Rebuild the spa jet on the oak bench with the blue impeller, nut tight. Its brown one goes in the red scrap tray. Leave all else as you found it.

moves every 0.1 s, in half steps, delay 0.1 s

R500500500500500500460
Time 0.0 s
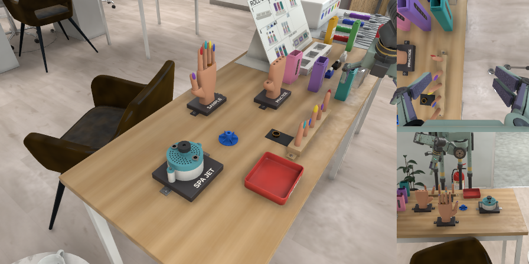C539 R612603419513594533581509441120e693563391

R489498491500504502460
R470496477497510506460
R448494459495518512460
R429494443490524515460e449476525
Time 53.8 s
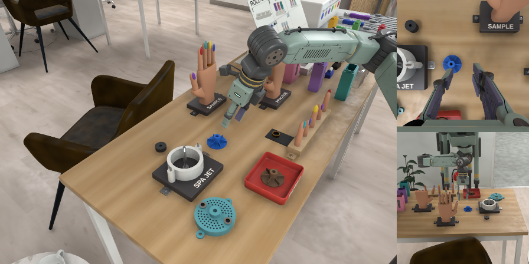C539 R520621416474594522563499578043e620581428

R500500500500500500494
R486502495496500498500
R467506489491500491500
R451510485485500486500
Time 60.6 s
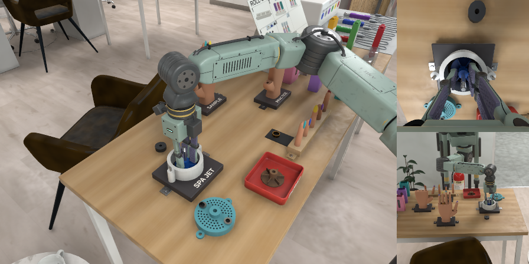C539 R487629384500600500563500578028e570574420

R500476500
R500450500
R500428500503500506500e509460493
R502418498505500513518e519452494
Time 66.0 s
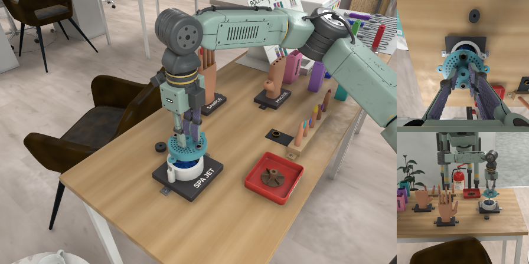C539 R489607381501600499562500578023e570563416

R492524515
R497522506
hold
hold
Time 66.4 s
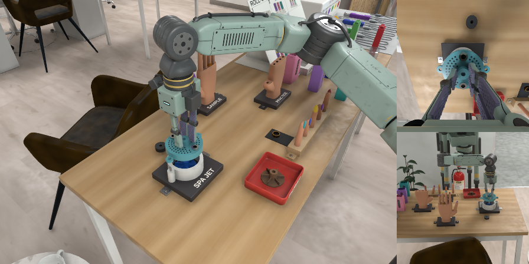C539 R487611385500600500562500578023e570566417

hold
hold
R500512498
R500524498
R500528500e502508504
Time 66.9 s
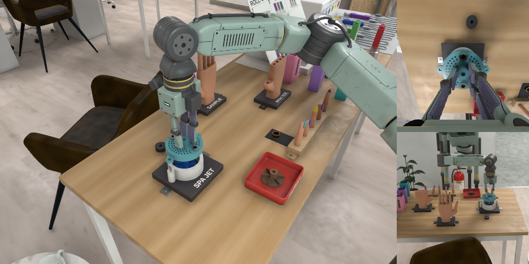C539 R487612384500600500562500578023e570567417

R500526500
R500524500
R500524500
R500514500
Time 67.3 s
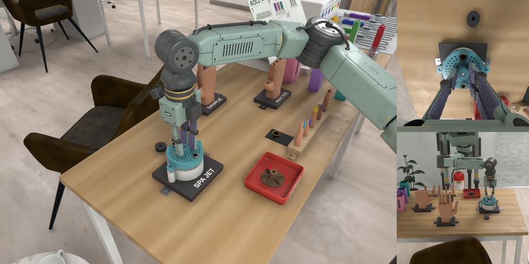C539 R487618384500600500562500578023e570569418

hold
hold
R500502500500500500512
hold
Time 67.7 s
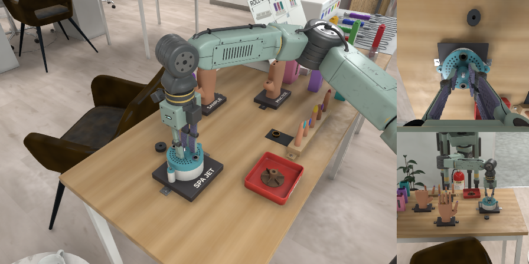C539 R487620384500600500562500578024e570570419

hold
hold
hold
hold
R500486500502500502500
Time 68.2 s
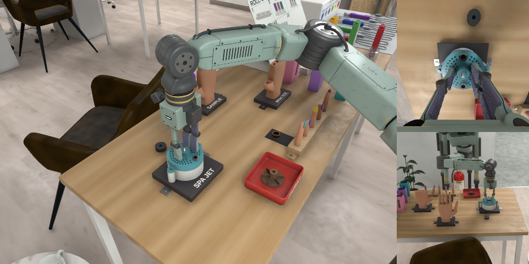C539 R487620384500600500562500578036e570570419

R498464500502500504500
R493448507505498511500e516472498
R486446519510496521500e526468501
R472458537515492526513e528480505
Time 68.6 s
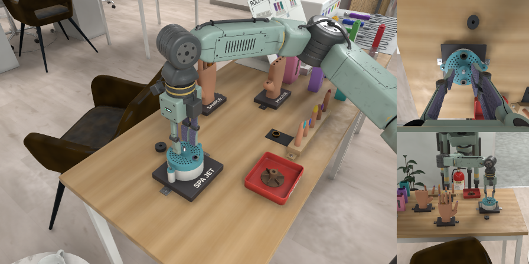C539 R487614385496600502562501579036e571567418

R456482560517486526500e521500508
R447504571517482526500e517516512
R447518569519480526500e517522514
R454534560518482520500e513528513
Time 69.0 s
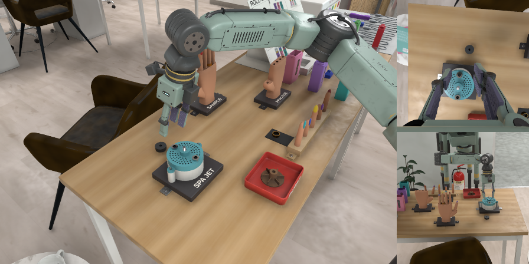C539 R478609396476596512554503584049e576566420

R465558547511484509500e505538513
R475566532506486503500e499538510
R486556517504490500500e497526506
R495536506
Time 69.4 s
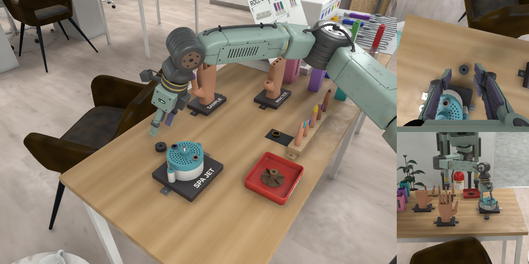C539 R470619406466593517543500590049e576573422

R500516502
hold
R500500500
hold
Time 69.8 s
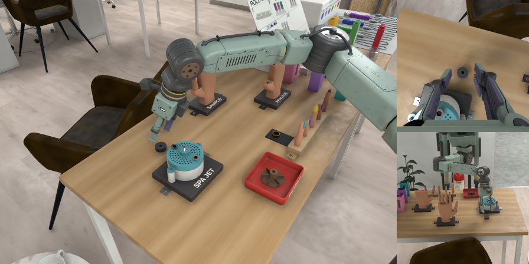C539 R469624407465592517541499591049e576575423

R500506500497500494500
R498516502492500483500
R498524502488500475500
R498526500487500471500
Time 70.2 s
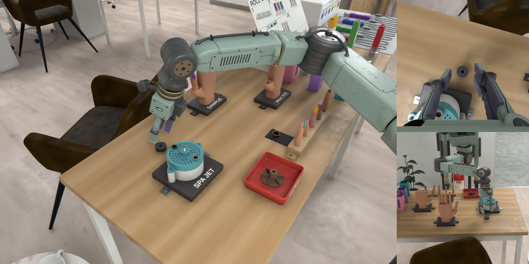C539 R469626408473595513541499591049e574575422

R498526500485500470500
R498524502485500472500
R498526502488500477500
R500528500493500485500e471508485
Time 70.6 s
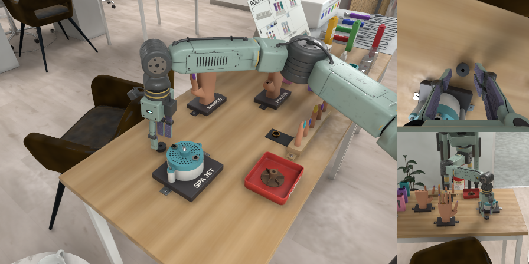C539 R468631408495600502541500591049e562579417

R500526500497500494500
R500524500
R500520500
hold
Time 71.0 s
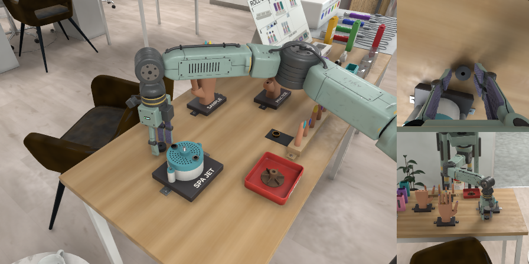C539 R468637408500600500540500591049e558581415

hold
hold
R500500500500500500460
R500500500500500500460
R500500500500500500460
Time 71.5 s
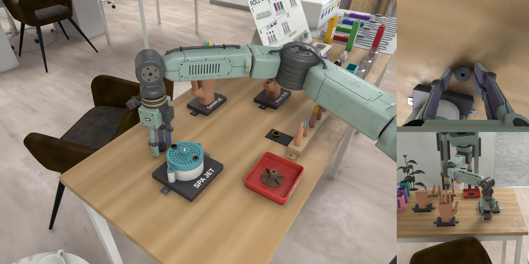C539 R468638408500600500540500591047e558582415

R500500500500500500460
R500500500500500500463
hold
hold
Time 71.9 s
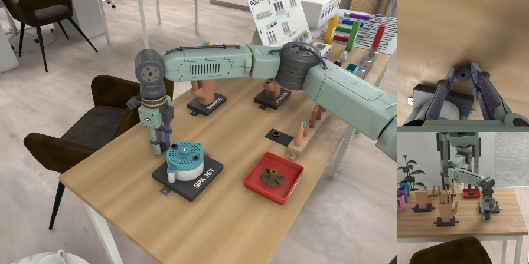C539 R468638408500600500540500591032e558582415

hold
R500488500
R500464500
R500434500
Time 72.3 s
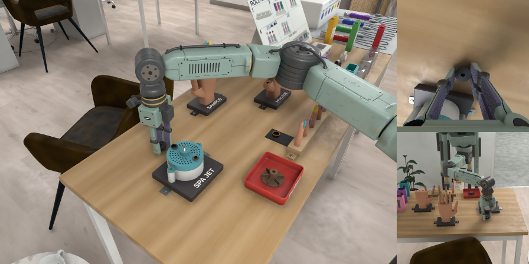C539 R468636408500600500540500591031e558581415

R500408498e491448485
R507400489
R521406474
R537432451500500498500
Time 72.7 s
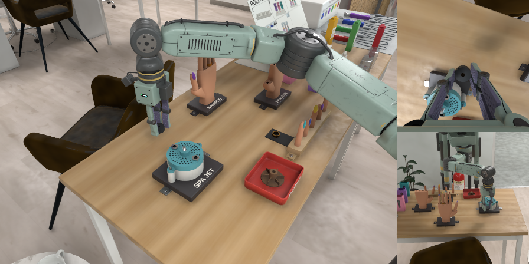C539 R469617406499600500540500591031e558572413

R555468431e539474514
R562494420e544482519
R562500422e538490518
R548508439e527498513
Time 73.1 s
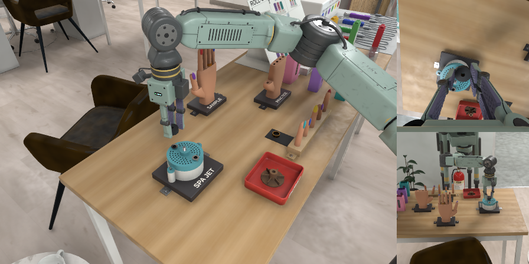C539 R481610391499600501540499591031e566566415

R530518461
R514520483
hold
hold
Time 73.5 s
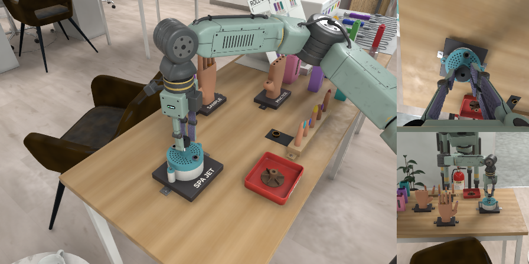C539 R487613384500600500540500591031e570567417

hold
R500508500
R500514500
R500514500
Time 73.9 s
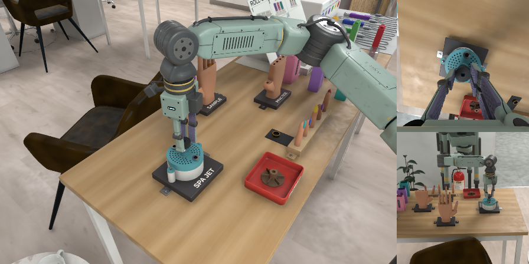C539 R487614384500600500540500591031e570567418

R500512500
R500508500
hold
hold
R500504500500546500500e504488498
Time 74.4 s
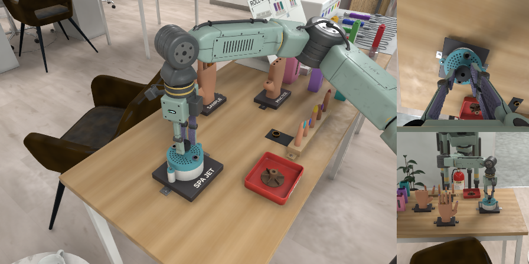C539 R487615384500600500540500591031e570569418

R500504500500592500500
R500504500500612500500e507474495
R500504500500610500500
R500504500502612500500e507474493
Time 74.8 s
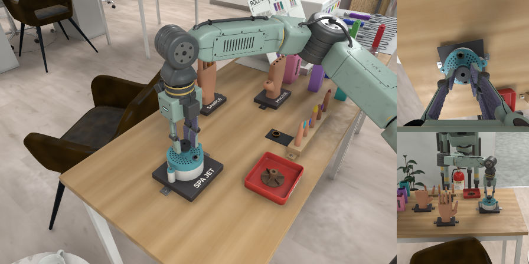C539 R487615384500600500582500558031e571565417

R500504500500612500500e502494498
R500504500500612500500
R502504500500610500500
R502504500500610500500e500506502
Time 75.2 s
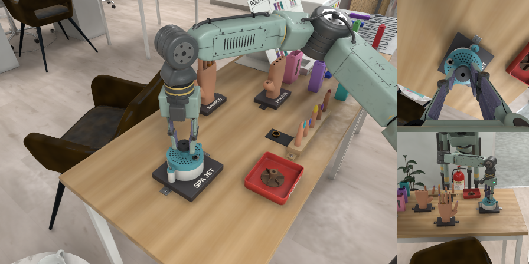C539 R487615384500600500597500477031e571562416

R502504500500612500500
R502504500500612500500e500504502
R502504498500612500500
R502504498500612500500
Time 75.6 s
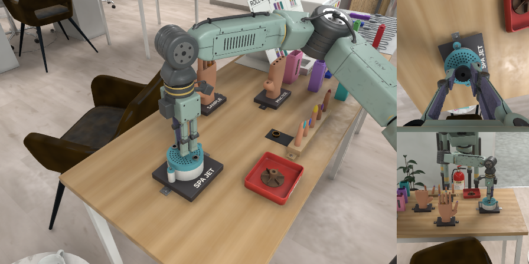C539 R487615384500600500549500413031e571562416

R502504498500612500500e498508502
R502504498500610500500
R502504498500610500500
R502504498500610500500e498506502
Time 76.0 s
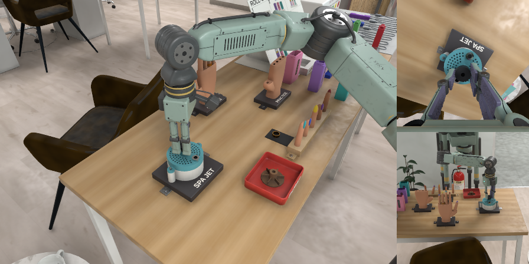C539 R487615385499600500468500405031e571562417

R502504498500610500500
R500504498498610500500e498504502
R500504498498608500500e498506502
R500504498500610500500
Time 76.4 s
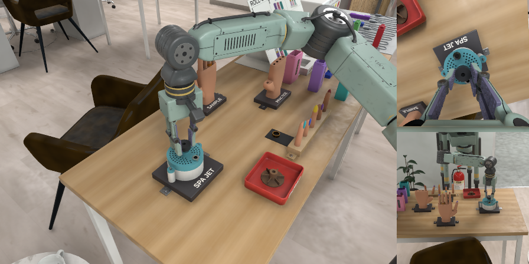C539 R487616385500600500405500470031e571562417

R500504498500604500500
R500504498500564500500e500500500
R500504498500524500500
hold
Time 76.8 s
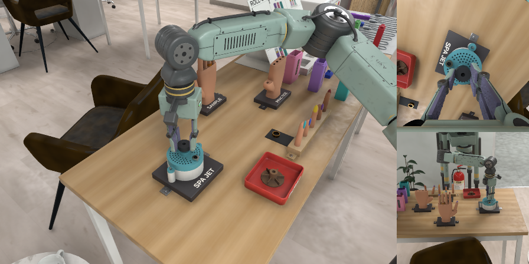C539 R487616385500600501404500528031e571561416

hold
R500502498500496500511
R500502498500486500500
R500500498500450500500
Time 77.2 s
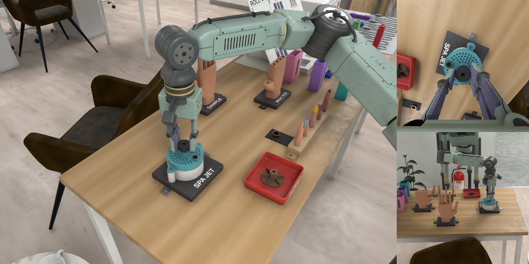C539 R487616385500600501404500529033e571562416

R500498500500410500500e493520505
R500500500498394500500
R500500500500392500500e493524505
R498500500500390500500
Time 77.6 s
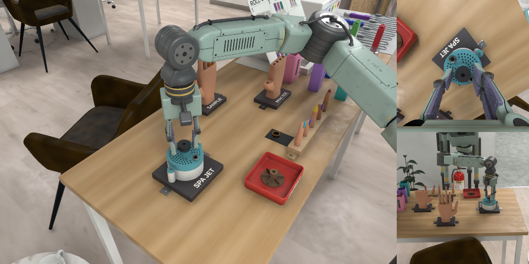C539 R487616384500600500404500473042e570566418

R500500500500390500500e492522503
R500500500500388500500
R500500500500390500500e496520504
R500502498500388500500
